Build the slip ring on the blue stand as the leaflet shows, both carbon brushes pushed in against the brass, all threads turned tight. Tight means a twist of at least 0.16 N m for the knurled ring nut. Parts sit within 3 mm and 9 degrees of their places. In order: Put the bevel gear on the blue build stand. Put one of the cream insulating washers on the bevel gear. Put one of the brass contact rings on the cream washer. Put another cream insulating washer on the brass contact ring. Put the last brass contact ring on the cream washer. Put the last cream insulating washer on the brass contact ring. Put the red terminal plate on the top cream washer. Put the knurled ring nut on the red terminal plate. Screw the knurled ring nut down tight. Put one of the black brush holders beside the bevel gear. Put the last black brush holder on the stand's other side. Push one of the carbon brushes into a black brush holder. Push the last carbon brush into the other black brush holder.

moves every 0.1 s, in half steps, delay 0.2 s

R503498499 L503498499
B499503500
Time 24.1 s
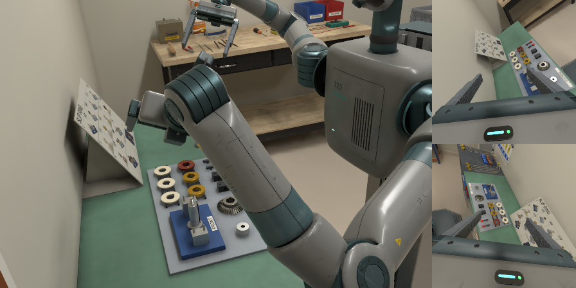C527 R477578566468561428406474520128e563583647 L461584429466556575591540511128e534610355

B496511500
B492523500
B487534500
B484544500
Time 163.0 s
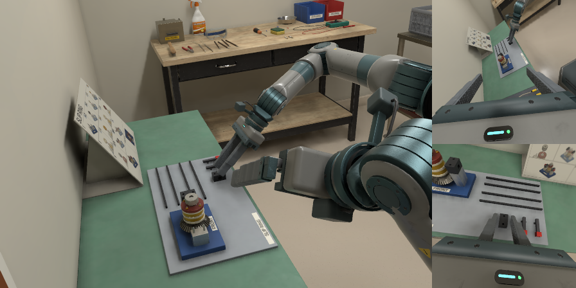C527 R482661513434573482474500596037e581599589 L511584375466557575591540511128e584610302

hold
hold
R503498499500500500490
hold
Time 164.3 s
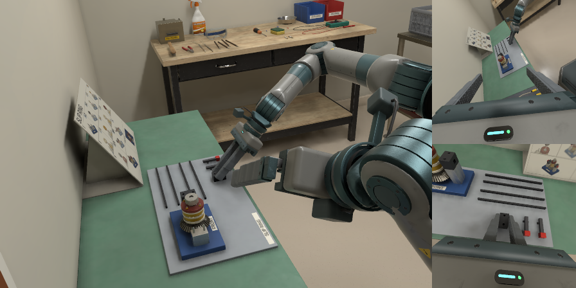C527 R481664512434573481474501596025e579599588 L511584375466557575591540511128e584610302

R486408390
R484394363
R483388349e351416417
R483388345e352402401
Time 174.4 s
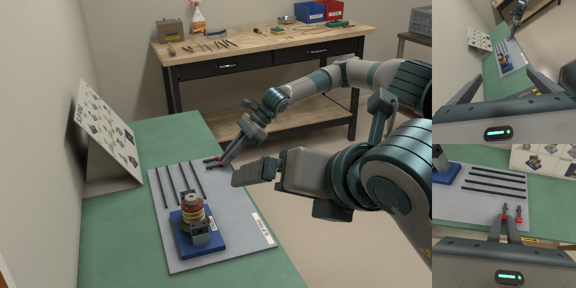C527 R485663530431569480471500596015e603614591 L511584375466557575591540511128e584610302

R452416408500424500500e397440490
R449438400500416500500
R450464398499414502500
R453480401497412501500
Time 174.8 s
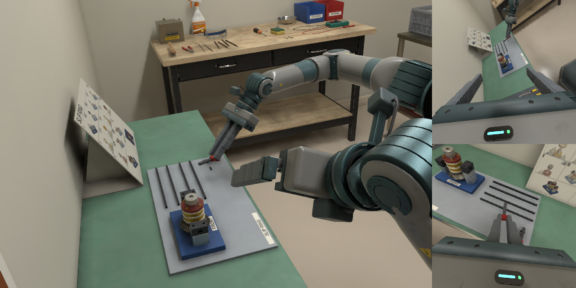C527 R477650517445571455436500577015e588604590 L511584375466557575591540511128e584610302

R454488404497412501500
R454490404497414503500
R455492407498414504500e328424399
R457494408498414504500
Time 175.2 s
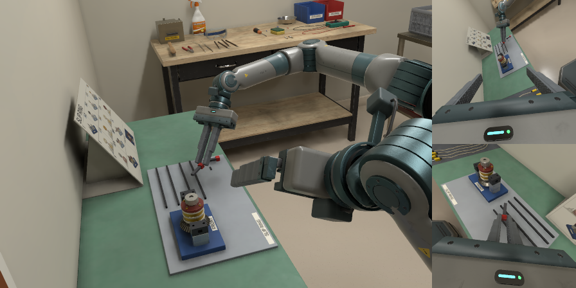C527 R470648503471570435409501542015e570595585 L511584376466557575591540511128e584610301

R459494413499418502500
R464494420499426502500
R473494439499444502500
R485496460499464502500
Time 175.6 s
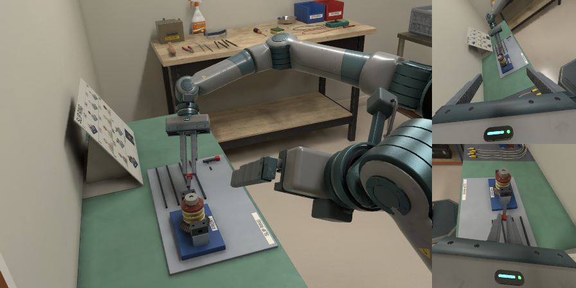C527 R462648489504570428400500495015e542584567 L511584375466557575591540511128e584610301

R496496480499482502500
R502496492
hold
hold
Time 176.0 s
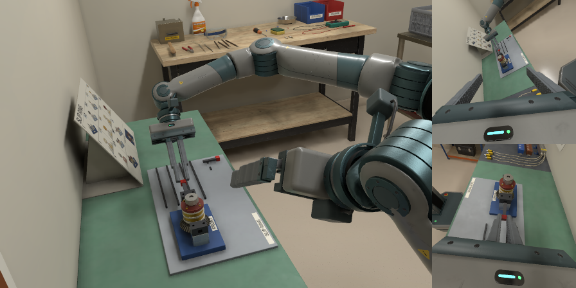C527 R458648483518569430403499474015e527583552 L511584375466557575591540511128e584610301

R503498499500500500500
hold
hold
hold
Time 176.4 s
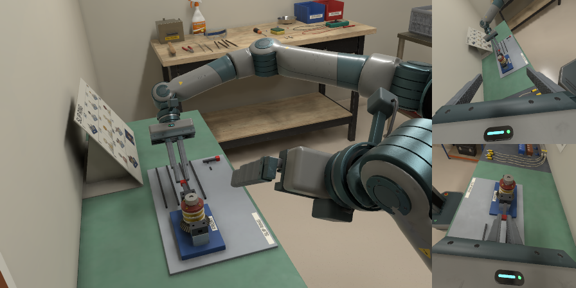C527 R458648483518569430403499474015e527583552 L511584375466557575591540511128e584610301

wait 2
R503496497500498500500
R504496495498498499500
R505496494
R506496492
R508496488
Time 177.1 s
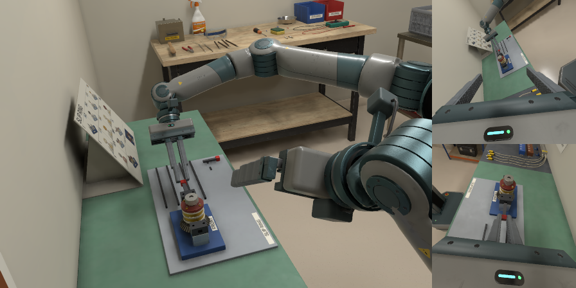C527 R459647482519569430404500473015e527583551 L511584375466557575591540511128e584610301

R508496486
R507496485
R507496485
R507498485
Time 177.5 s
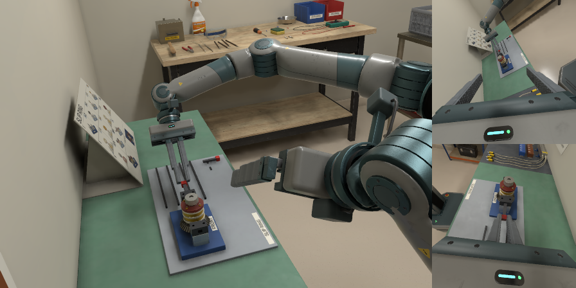C527 R459647481519569430404500473015e527583551 L511584375466557575591540511128e584610301

R507498485
R506498487
R507496485
R507496485
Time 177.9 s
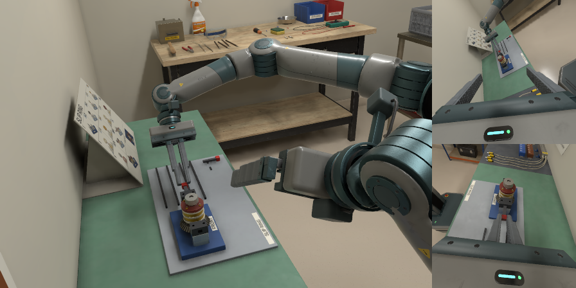C527 R460647478519569430404500473015e527583551 L511584375466557575591540511128e584610301

R507496485
R507496485
R507496485
R507496485
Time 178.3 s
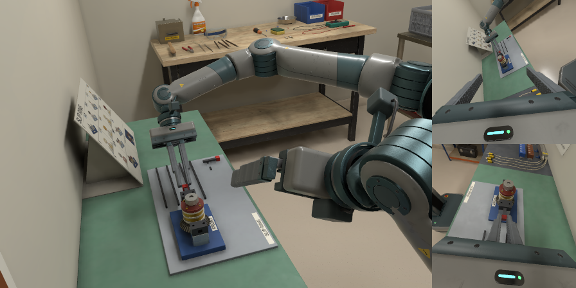C527 R460647476519569430404500473015e527583551 L511584375466557575591540511128e584610301

R508498486
R508498486
R507498485e491492487
R506496487e492496490
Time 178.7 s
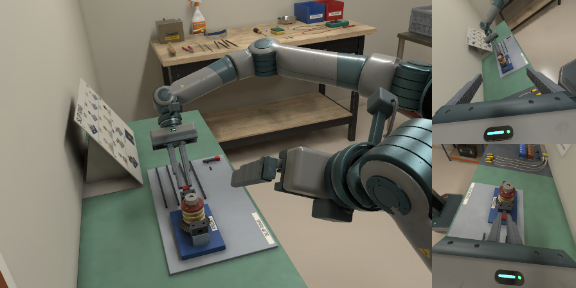C527 R461647474519569430404500473015e527583551 L511584375466557575591540511128e584610301

R507496485e491492487
R507498485e492500490
R507498485
R505496489
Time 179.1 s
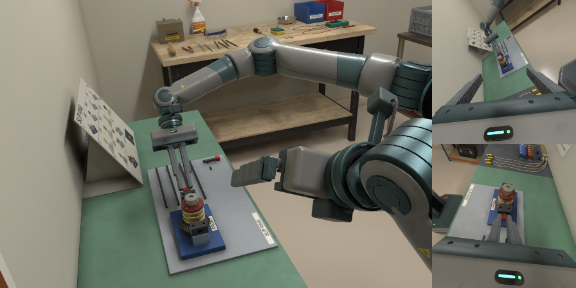C527 R462647472519568430404500473015e526582550 L511584375466557575591540511128e584610301

R505498494
hold
hold
hold
